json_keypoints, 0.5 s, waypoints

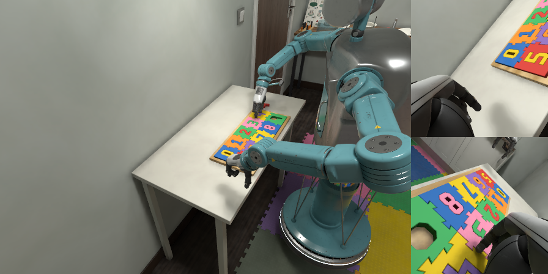R 424 -176 33, 1 1 -100, 25 97 2, 26, tips 15 19 124, 15 75 125, 6 43 74. L 412 379 107, 0 1 -100, -88 48 0, 42, tips 15 -8 124, 15 -86 126, 6 -44 74. Base. Camera 285 982 766, 29 -74 -61, -95 -31 -7
{"right": {"points": [422.5, -177.4, 153.1, 418.0, -197.7, 32.8, 429.4, -153.6, 33.5], "thumb": [14.9, 18.6, 124.1], "index": [15.2, 75.1, 125.4], "middle": [6.4, 43.4, 73.9]}, "left": {"points": [411.7, 378.5, 227.0, 385.1, 394.1, 107.0, 439.2, 364.3, 107.0], "thumb": [14.9, -7.9, 124.4], "index": [14.9, -85.7, 125.8], "middle": [6.1, -43.5, 74.1]}, "base": [0.0, 0.0, 0.000]}

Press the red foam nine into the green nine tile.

{"right": {"points": [422.5, -177.6, 175.4, 417.9, -198.1, 55.0, 429.4, -153.3, 55.8], "thumb": [14.9, 17.6, 124.1], "middle": [6.4, 43.5, 74.1]}, "left": {"points": [411.8, 378.4, 226.8, 385.2, 394.0, 106.8, 439.2, 364.3, 106.8], "thumb": [14.9, -8.4, 124.4], "index": [14.9, -86.3, 125.8], "middle": [6.1, -43.5, 73.7]}, "base": [0.2, 0.2, 0.000]}
